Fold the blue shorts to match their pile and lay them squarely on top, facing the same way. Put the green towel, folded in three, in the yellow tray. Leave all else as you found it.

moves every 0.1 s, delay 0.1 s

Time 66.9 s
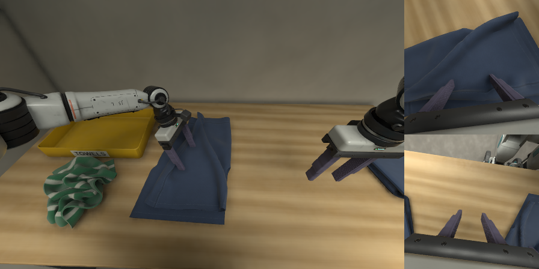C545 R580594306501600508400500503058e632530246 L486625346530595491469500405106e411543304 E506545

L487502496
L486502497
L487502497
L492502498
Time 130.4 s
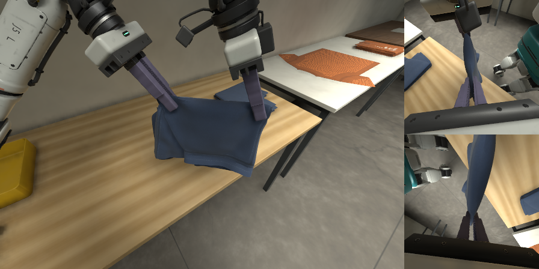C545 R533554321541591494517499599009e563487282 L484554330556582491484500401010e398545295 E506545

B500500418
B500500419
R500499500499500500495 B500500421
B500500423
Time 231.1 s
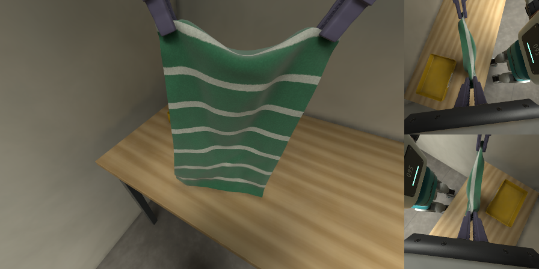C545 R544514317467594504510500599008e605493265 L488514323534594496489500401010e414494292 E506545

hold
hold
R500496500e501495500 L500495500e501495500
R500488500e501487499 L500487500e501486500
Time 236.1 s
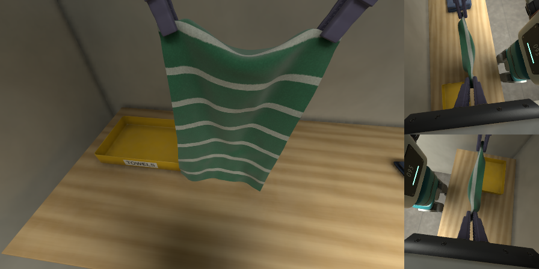C545 R545515317467594503510500599008e605493265 L488514323533594496489500401010e414494292 E506545

hold
hold
hold
hold
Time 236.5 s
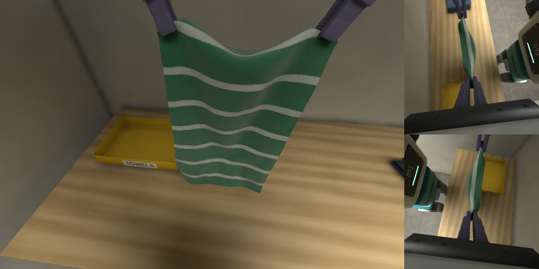C545 R544514317467594503510500599008e605493265 L488514323534594497489500401010e414494292 E506545

R500500499
hold
hold
hold
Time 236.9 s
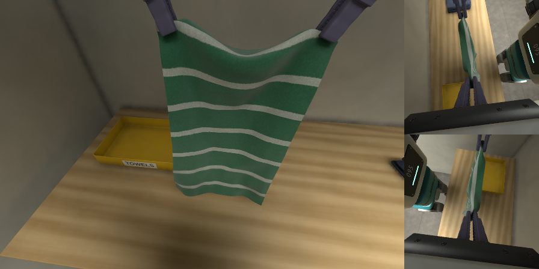C545 R544514317467594503510500599008e605493265 L488514323534594496489500401010e414494292 E506545

hold
hold
hold
hold
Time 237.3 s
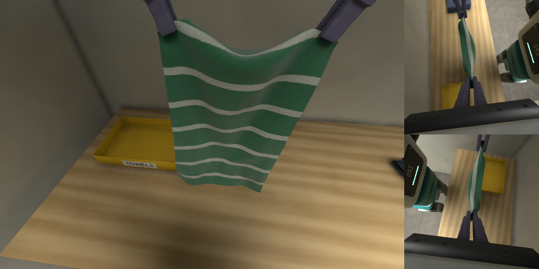C545 R544514317467594503510500599008e605493265 L488514323534594496489500401010e414494292 E506545

hold
hold
hold
hold
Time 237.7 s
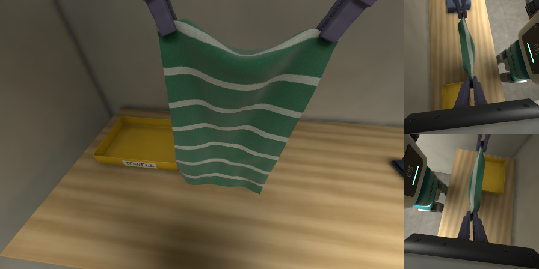C545 R544514317467594503510500599008e605493265 L488514323534594496489500401010e414494292 E506545

hold
hold
hold
hold
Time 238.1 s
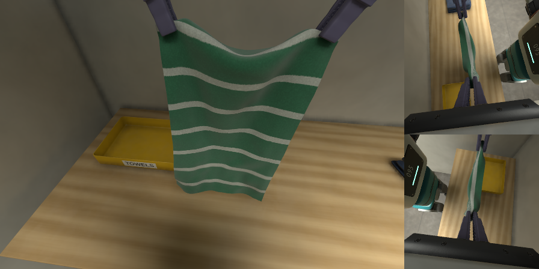C545 R544514317467594503510500599008e605493265 L488514323534594496489500401010e414494292 E506545

hold
hold
hold
hold
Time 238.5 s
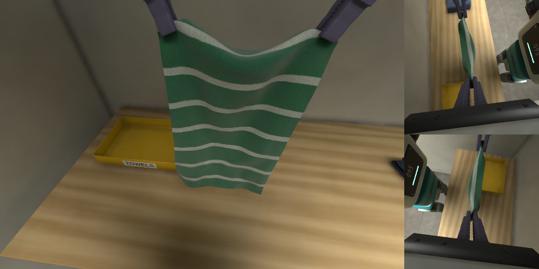C545 R544514317467594503510500599008e605493265 L488514323534594496489500401010e414494292 E506545

hold
hold
hold
hold
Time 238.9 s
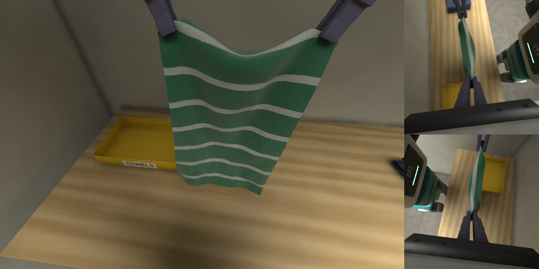C545 R544514317467594503510500599008e605493265 L488514323534594496489500401010e414494292 E506545

hold
hold
hold
hold
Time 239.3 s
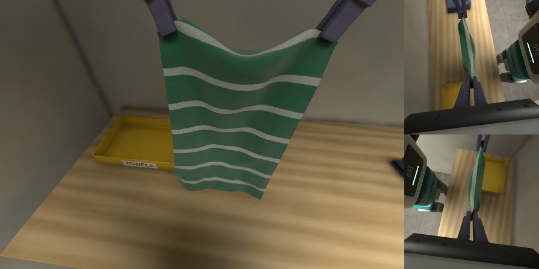C545 R544514317467594503510500599008e605493265 L488514323534594496489500401010e414494292 E506545

hold
hold
hold
hold
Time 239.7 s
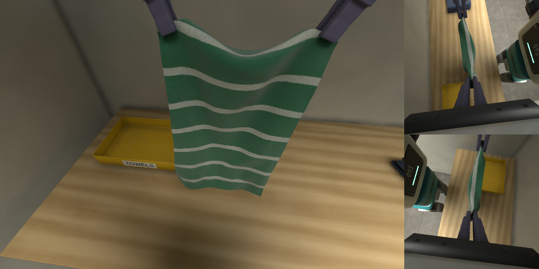C545 R544514317467594503510500599008e605493265 L488514323534594496489500401010e414494292 E506545

hold
hold
hold
hold
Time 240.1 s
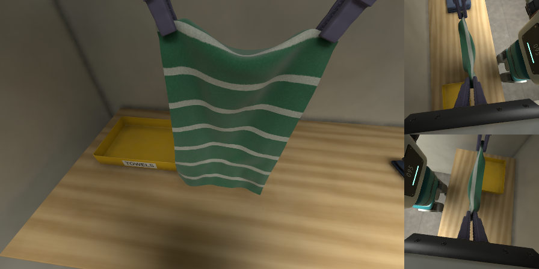C545 R544514317467594503510500599008e605493265 L488514323534594496489500401010e414494292 E506545

hold
hold
hold
hold
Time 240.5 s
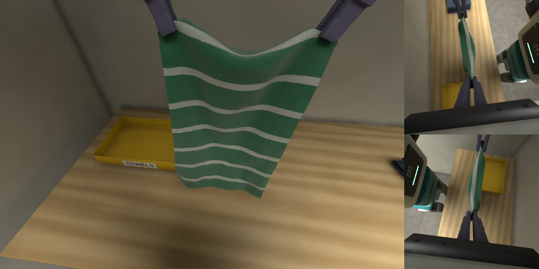C545 R544514317467594503510500599008e605493265 L488514323534594496489500401010e414494292 E506545

hold
hold
hold
hold
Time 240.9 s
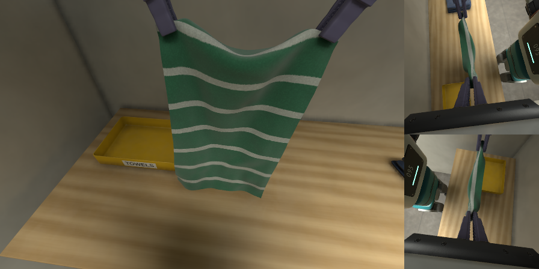C545 R544514317467594503510500599008e605493265 L488514323534594496489500401010e414494292 E506545

hold
hold
hold
R508500503501500500500 L507500503501500500500
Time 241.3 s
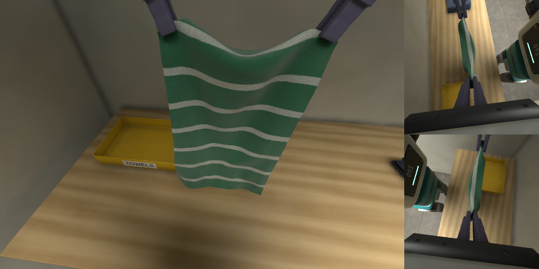C545 R544514317467594503510500599008e605493265 L488514323534594496489500401010e414494292 E506545

R516499506503500499500 L515500507503500500500
R526499510504501499500 L524500511504500501500
R532499513505501499500 L529500514505500501500
R532499516505501498500 L529500518506500500500
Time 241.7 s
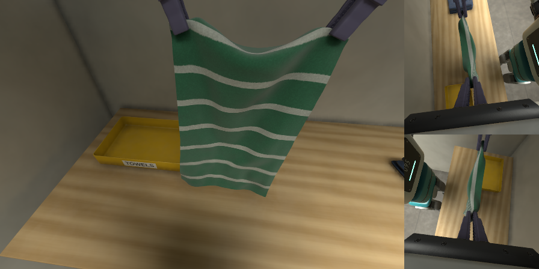C545 R551514320468594507510496599008e607494264 L494514326533594500489503401010e420493293 E506545

R527499519506501498500 L525500520507501500500
R520500521506501498500 L518500522507501500500
R514500523506501498500 L513500524507500500500
R510500528507501498500 L509500529508499500500
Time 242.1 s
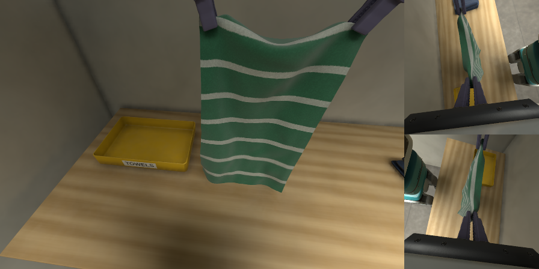C545 R563514328470594515512488599008e609495263 L505514335532594508488512402010e430491294 E506545

R509500533508501498500 L507500534509499499500
R509501538509500498500 L507501538509500499500
R508501541509500498500e488498510 L507501541509500500500
R508501543509501498500 L507501543509499500500
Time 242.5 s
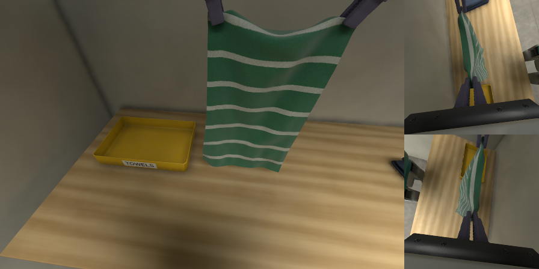C545 R567514342472593526512476596007e606496267 L509514349533592519488524404010e437492295 E506545

R508501543510501498500 L507501544509499499500
R508502542510500498500 L507501542510500499500
R507502540509500498500 L507502540510500500500
R506501535509501498500 L506502536509499500500
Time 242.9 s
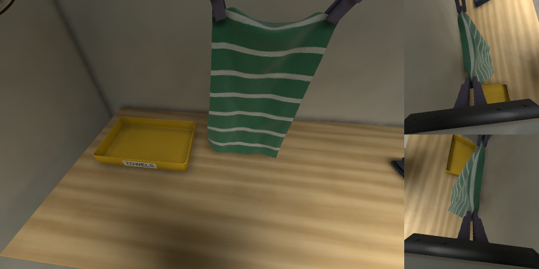C545 R570515358475590537511465593007e599496273 L511515365533590529489535407010e449494296 E506545

R505502530509501498500 L505502531509499500500
R504502523509501498500 L503501524510499500500
R502504516509500498500 L502503516509499499500
R500510505 L500510504
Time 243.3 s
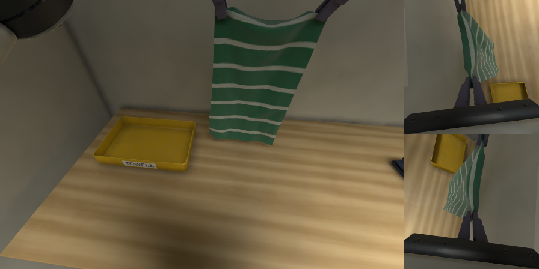C545 R573516374478584549511452587007e595498276 L514516381533584543489549413010e458496296 E506545

R499517494 L499518494
R499525486499501501500 L499525486499501500500
R498530481498500501500 L498530480497501500500
R497529478497500501500 L497529477496500501500
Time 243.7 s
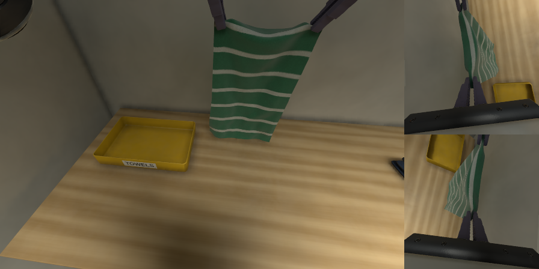C545 R573524373479582553511448585007e605502272 L513523380533582547490552415010e442499300 E506545

R497524476495500501500 L497525476495500501500e480502500
R497520474493500501500e512503488 L497521474493500501500
R497518473493499501500 L497517472492501501500
R497516471493499501500 L497516470492501501500
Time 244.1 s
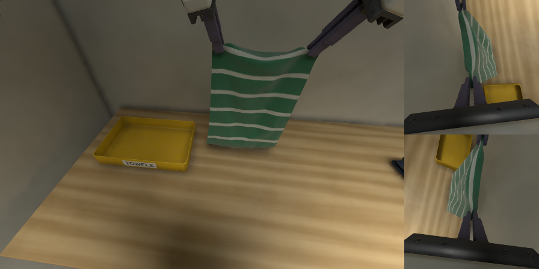C545 R572535362478585547511454588007e613506267 L512535370532585541490546412010e432500300 E506545

R496515469492500501500 L496516469492500501500
R496514469492500501500 L496515469492500501500
R496514468492500501500 L496514469492500501500
R496514469492500501500 L497514469493500501500
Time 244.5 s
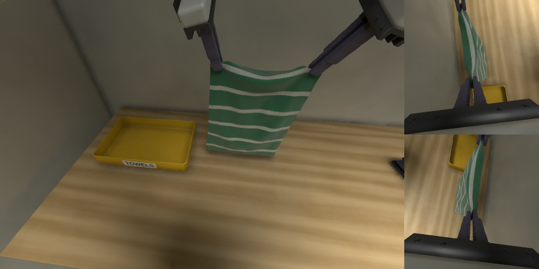C545 R570542349477590538511464592007e619508261 L511542356531590531489536407010e426502300 E506545

R497514470493500501500 L496514470493500501500
R497514470493499501500 L496514470492500501500
R497514470492499501500 L496514470492500501500
R496514470492500501500e507502489 L497514469493500501500
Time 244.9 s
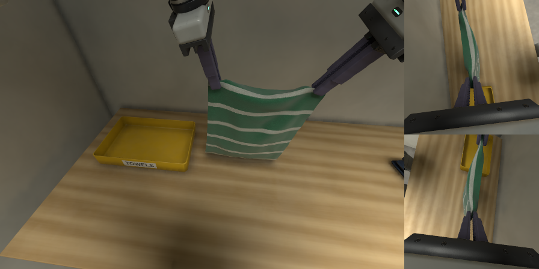C545 R569548335476593528512474596007e623511257 L509548343530593522489526404010e421503300 E506545

R496514469492500501500 L496513469493500501500
R496512469493500501500 L496513469492501501500
R497512470493500501500 L497512471492501501500e493502499
R497510476494500501500 L498510476494500500500
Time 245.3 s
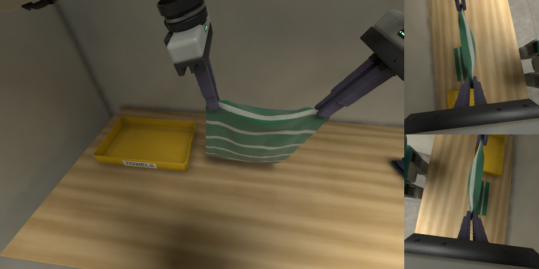C545 R567554322474595518512484598007e626513252 L507554329529595512488516402010e417505299 E506545

R498507483495500500500 L498506483496500500500
R499504491 L498503491
hold
hold
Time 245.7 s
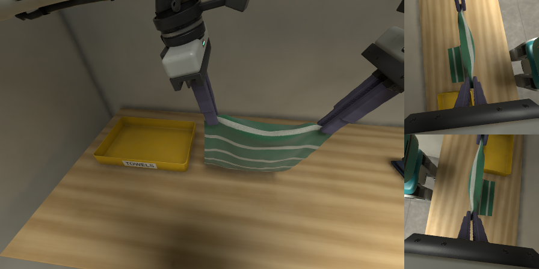C545 R566557314474596512512491599007e628515249 L506557321529596506488509401010e415505299 E506545

hold
hold
L500500500
hold
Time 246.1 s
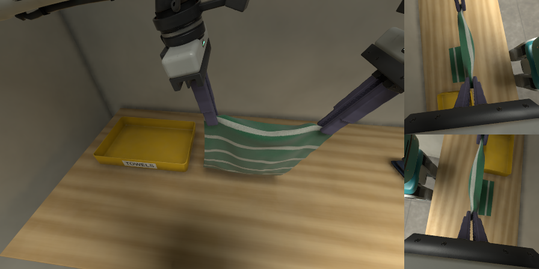C545 R566557314474596512512491599007e628515249 L506557321529596505488509401010e415505299 E506545

hold
hold
hold
hold
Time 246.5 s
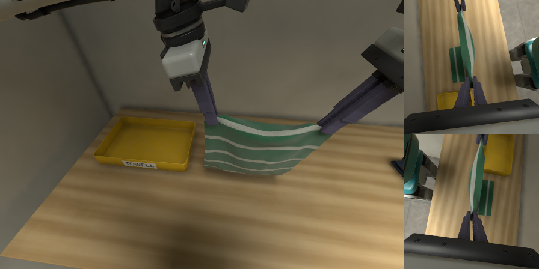C545 R566557314474596512512491599007e628515249 L506557321529596505488509401010e415505299 E506545

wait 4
R500500499 L500500499499500500500
R499500494499499500500 L498501494
R498501488497499501500 L495502489498500501500
R498504482496500501500 L493504484496499501500
R498507480496500500500 L493507481495500501500
